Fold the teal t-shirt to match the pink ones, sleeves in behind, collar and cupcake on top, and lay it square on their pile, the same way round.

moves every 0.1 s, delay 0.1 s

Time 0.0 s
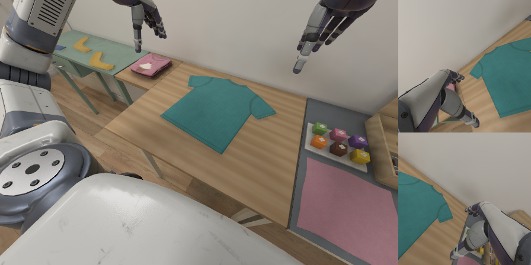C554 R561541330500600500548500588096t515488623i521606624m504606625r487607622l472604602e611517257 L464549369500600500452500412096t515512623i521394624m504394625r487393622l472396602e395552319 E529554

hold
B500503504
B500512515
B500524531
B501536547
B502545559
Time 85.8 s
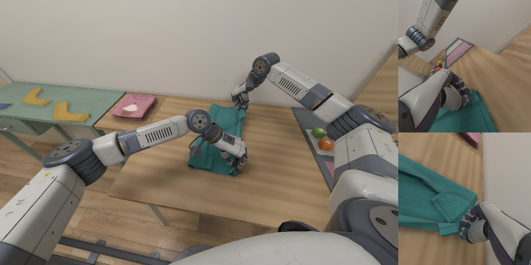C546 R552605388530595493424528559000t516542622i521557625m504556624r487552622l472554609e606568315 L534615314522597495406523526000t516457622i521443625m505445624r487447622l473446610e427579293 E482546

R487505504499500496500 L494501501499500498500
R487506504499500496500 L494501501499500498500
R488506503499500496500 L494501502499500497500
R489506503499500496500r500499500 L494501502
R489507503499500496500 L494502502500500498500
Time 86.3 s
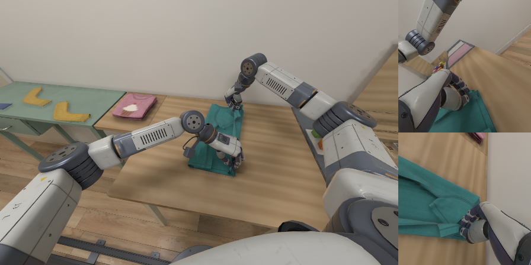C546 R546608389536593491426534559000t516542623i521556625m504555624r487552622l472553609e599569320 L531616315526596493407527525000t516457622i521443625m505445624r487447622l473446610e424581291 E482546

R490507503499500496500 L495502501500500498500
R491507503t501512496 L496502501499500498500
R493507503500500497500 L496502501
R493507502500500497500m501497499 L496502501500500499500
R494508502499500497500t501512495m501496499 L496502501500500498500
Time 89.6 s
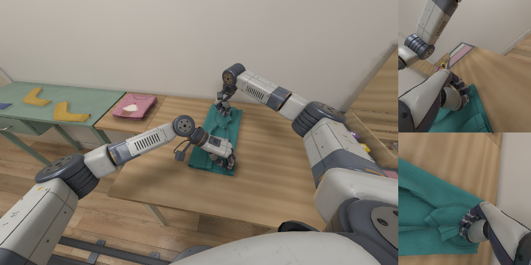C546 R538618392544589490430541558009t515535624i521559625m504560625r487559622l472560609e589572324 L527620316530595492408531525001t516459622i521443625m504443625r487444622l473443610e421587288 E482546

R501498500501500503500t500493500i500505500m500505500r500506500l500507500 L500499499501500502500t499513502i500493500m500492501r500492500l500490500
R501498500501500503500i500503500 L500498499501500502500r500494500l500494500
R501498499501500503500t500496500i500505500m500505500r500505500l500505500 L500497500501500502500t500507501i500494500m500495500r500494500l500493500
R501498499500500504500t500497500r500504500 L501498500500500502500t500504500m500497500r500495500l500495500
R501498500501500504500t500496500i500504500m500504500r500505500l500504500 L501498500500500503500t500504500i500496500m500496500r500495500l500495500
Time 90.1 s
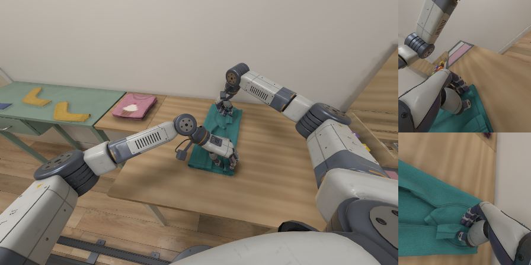C546 R538618391539591491428537558022t515529624i521565625m504566625r487566622l472568609e592573323 L527619316528596493407528525021t515471624i521435625m504435625r487435622l473433610e421585289 E482546

R501497500501500505500r500503500l500503500e509496496 L501497500501500504500
R502496499502500507500t500496500i500503500m500503500r500503500l500504500 L501496500502500505500t500503500i500497500m500497500r500497500l500497500
R504493499502500508500r500502500 L501495499502500505500e503485506
R504492499502500509500t500496500i500504500m500504500r500503500l500503500 L502494499501500505500t500502500i500498500m500498500r500498500l500497500
R504492499502500509500l500502500 L502493500501500505500
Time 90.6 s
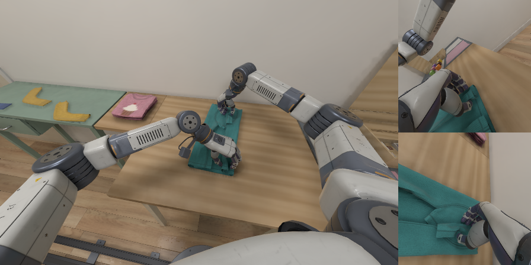C546 R539615391529596494424527559031t515524624i521570625m504570625r487570622l472572609e597572320 L527617316520598495406520526029t515475624i521431625m504431625r487430622l473429610e423579291 E482546

R504492499502500509500t500496500i500504500m500503500r500503500l500503500 L502493500501500505500t500503500i500498500m500497500r500498500l500497500
R505492499502500509500 L502493500501500506500m500498500
R505492499502500509500t500497500i500503500m500503500r500503500l500503500 L502494499502500506500t501503500i500497500m500498500r500498500l500498500
R505495499502499508500 L502495500502500506500r500498500
R505497498502498508500t500498500i500502500m500503500r500503500l500503500 L502496500502500505500t500502500m500498500r500498500l500498500
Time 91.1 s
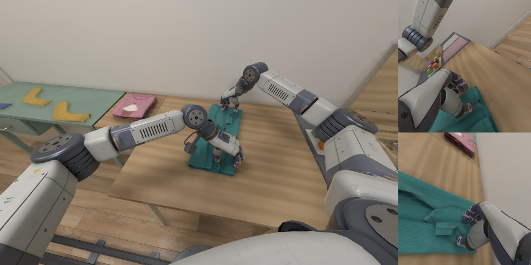C546 R541612391514599497421513559040t514520624i521574625m504574625r487574622l472576609e603572316 L528614316510599498404511526036t515479624i521428625m504428625r487427622l473425610e426572294 E482546

R504499498502496507500 L502497500501500505500
R504499498502495507500t501498500i500502500r500502500l500502500 L501497500501500506500t500502500i500499500m500498500r500498500l500498500
R504500498502494506500i500501500m500501500 L502498500501499506500
R504500498502494506500t500498500i500502500m500501500r500502500l500502500 L502498500502499506500t500502500i500498500m500498500l500498500
R504500497502494506500i500501500m500501500r500501500l500501500 L502498500502500506500m500499500
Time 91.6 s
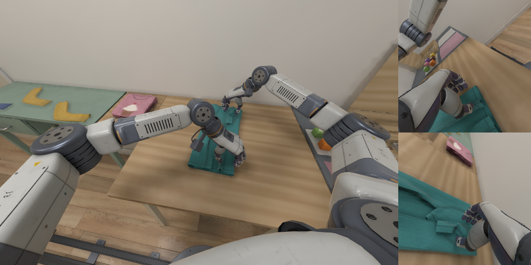C546 R542611390503600501415502553044t515517624i521577625m504577625r487577622l472579609e608574312 L528613316501600500403501525040t515481624i521426625m504425625r487425622l473423610e429567296 E482546

R504500497502494507500t500498500i500502500m500502500r500502500l500502500 L502498500501500506500i500498500m500499500r500499500
R504500497502494507500 L503498500501500506500t500501500m500499500
R505500497502494506500t500498500i500502500m500502500r500502500l500502500 L503499500501500506500t500502500i500498500m500498500r500498500l500499500
R504500496502494506500 L502499501502500506500i500499500
R503500496502495506500 L502500500502499506500
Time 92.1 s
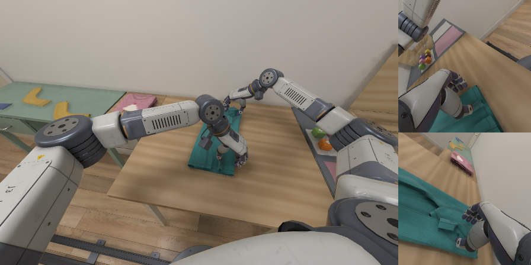C546 R544611389492600505410490543049t515515624i521579625m504579625r487580622l472582609e611575309 L529612316490599502404490525045t515483624i521423625m504423625r487423622l473421610e434562297 E482546

R502500498502497504500
hold
R500500500
hold
hold
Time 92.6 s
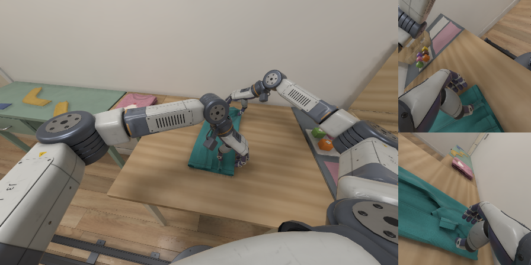C546 R544611388488599506410486541049t515515624i521579625m504579625r487580622l472582609e612576307 L529612316487599503404487524045t515483624i521423625m504423625r487423622l473421610e436561297 E482546

hold
hold
R501500500
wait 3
R500505500500500501500 L499503499
R500509500500500502500 L497506498
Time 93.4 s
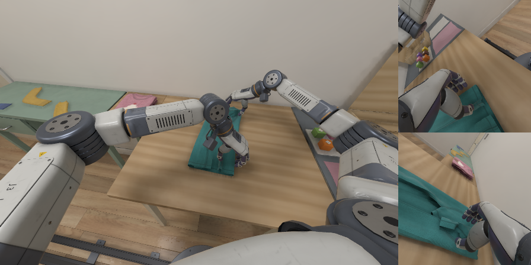C546 R545612388487599506410486541049t515515624i521579625m504579625r487580622l472582609e613576307 L529612316487599503404487524045t515483624i521423625m504423625r487423622l473421610e436561297 E482546

R500511500501500502500 L496508498e495501499
R499510500501500502500 L495508498
R499509500501500503500 L495507499
R499508500 L495507499
R499506501501500502500 L495506499
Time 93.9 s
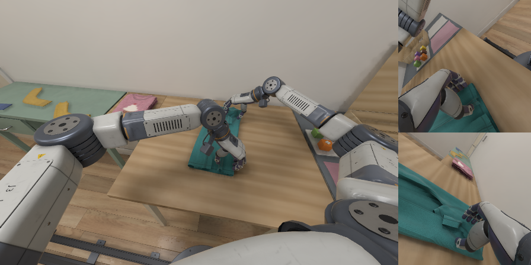C546 R544617388483598507410482541050t515515624i521579625m504579625r487580622l472582609e613578306 L527616315487599503404487524045t515483624i521423625m504423625r487423622l473421610e433563297 E482546

R498505500501500502500 L495505499
R497504501501500502500 L495504499500500501500
R497503501 L494504500
R495503502 L494504501
R493502503 L494503501
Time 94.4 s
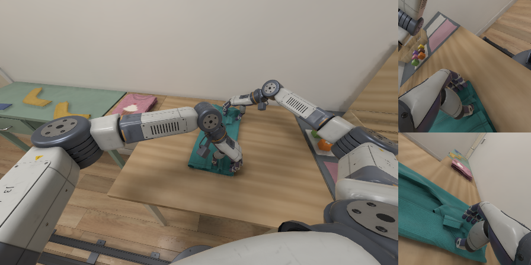C546 R543619389481598508411479540050t515515624i521579625m504579625r487580622l472582609e612580306 L524619315486599504404486524045t515483624i521423625m504423625r487423622l473421610e431564296 E482546

R491501504 L494502501
R492500504 L493501501
R491500503 L493501502
R491500503 L493500502
R490500504 L493500502
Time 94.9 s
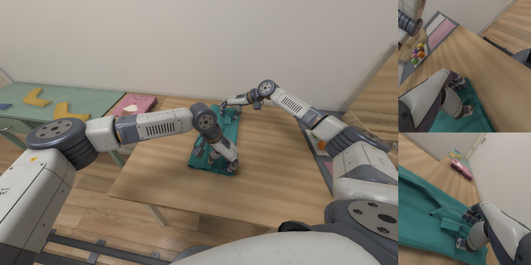C546 R538619390481598508411480540050t515514624i521579625m504579625r487580622l472582609e609581308 L521619316486599503404486524045t515483624i521423625m504423625r487423622l473421610e428564296 E482546

R490500504 L492500502
R489499504 L493501502
R489500504 L493501502
R489500504 L493500502
R489500504 L493500502
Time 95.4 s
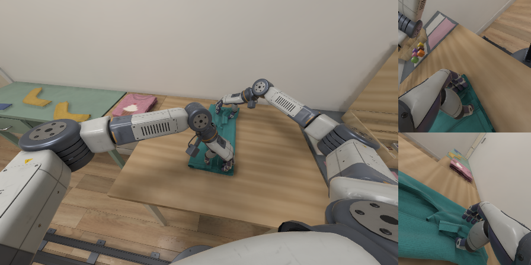C546 R533619392481598508411480540050t515514624i521579625m504579625r487580622l472582609e606582311 L517619317486599503404486524045t515483624i521423625m504423625r487423622l473421610e425565295 E482546

R489499504 L494500502
R489500504 L494500501
R490500504 L494500502
R489500504 L493500502
R489500504 L494500502
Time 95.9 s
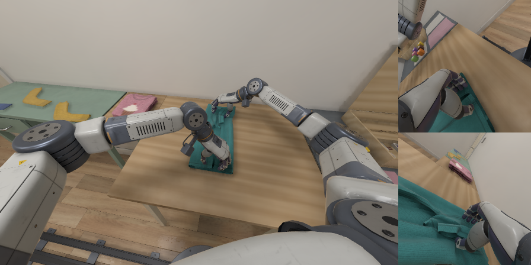C546 R528619394481598508411480540050t515514624i521579625m504579625r487580622l472582609e602583314 L514619318486599504404486524045t515483624i521423625m504423625r487423622l473421610e423565294 E482546

R489500505 L494500501
R489500505 L494500501
R489501504 L494500502e495496499
R489501504t501500500 L494500502
R489500504 L494500502
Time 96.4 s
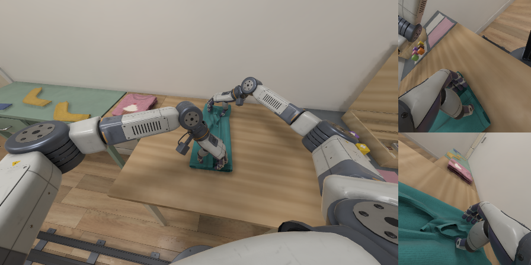C546 R522619396481598508411480540050t515514624i521579625m504579625r487580622l472582609e597583317 L511619318486599504404486524045t515483624i521423625m504423625r487423622l473421610e421564294 E482546

R488499505 L494500501
R488500505 L493500501
R487501504e491498506 L494499502
R488501505t499501500 L494498502
R487500505 L494497502
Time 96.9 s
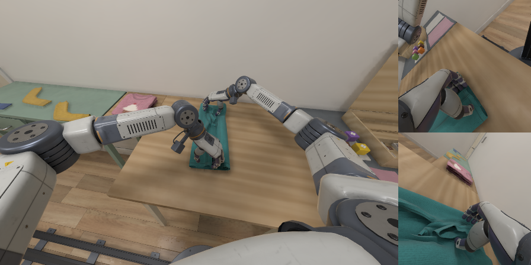C546 R516618399481598508411480540050t515514624i521579625m504579625r487580622l472582609e592583320 L508618319486599503404486524045t515483624i521423625m504423625r487423622l473421610e418564293 E482546

R487500505 L493496501
R488500504 L494495502
R489500504 L494494502
R491499503 L494494502
R492498503 L494493502
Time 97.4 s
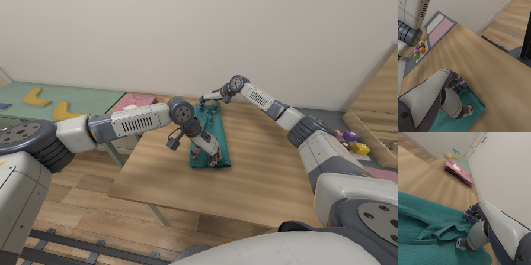C546 R511618401481598508411480540050t515514624i521579625m504579625r487580622l472582609e587583322 L505616320486599504404486525045t515483624i521423625m504423625r487423622l473421610e416563292 E482546

R493496502 L494492503
R494493502 L494491504
R494490502 L494490505
R495488501 L494489505
R495486501 L494488505
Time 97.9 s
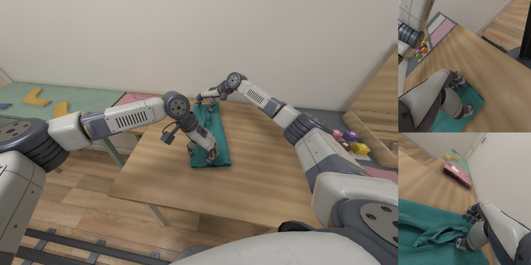C546 R508615402481598508411480540049t515515624i521579625m504579625r487580622l472582609e585581324 L502611322486599504404486525045t515483624i521423625m504423625r487423622l473421610e414561291 E482546

R497486501 L494489505
R498490500 L496492503
R500496500
R500499500
hold
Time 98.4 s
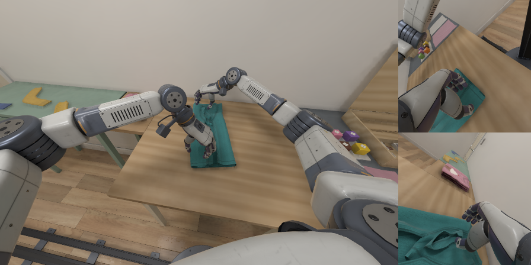C546 R507611402481598508411480540049t515515624i521579625m504579625r487580622l472582609e584580324 L500608323486599503404486524045t515483624i521423625m504423625r487423622l473421610e413559291 E482546

hold
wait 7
R504498497500498501500
R508497494501496502500
R510496493501496503500
R510497494501496503500
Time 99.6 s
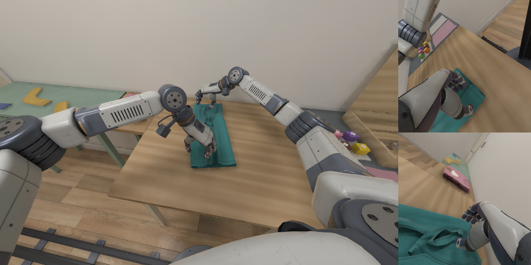C546 R509610400479597508410477537049t515515624i521579625m504579625r487580622l472582609e587580323 L500608323486599503404486524045t515483624i521423625m504423625r487423622l473421610e414559291 E482546

R509498495501496503500
R507500495501495503500
R505500496501495502500
R504500497500496502500
R502502497
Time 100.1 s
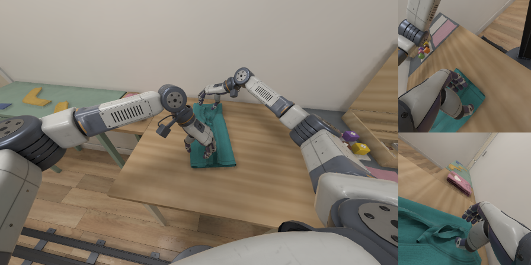C546 R512609398474596508408473529049t515515624i521579625m504579625r487580622l472582609e590582321 L500608323486599503404486524045t515483624i521423625m504423625r487423622l473421610e413559291 E482546

R501506497
R500508497
R501510498
R501510498
R500509498e503501498
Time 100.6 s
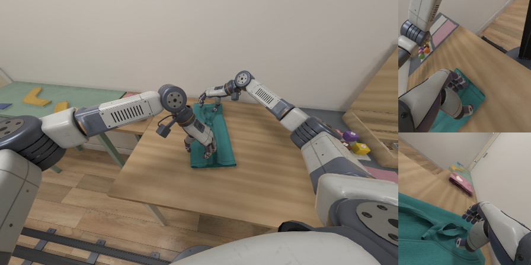C546 R512613396473596508408472529049t515515624i521579625m504579625r487580622l472582609e591584320 L500608323486599503404486524045t515483624i521423625m504423625r487423622l473421610e414559291 E482546

R499506498
R498503499
R496501499
R493501499
R490500499
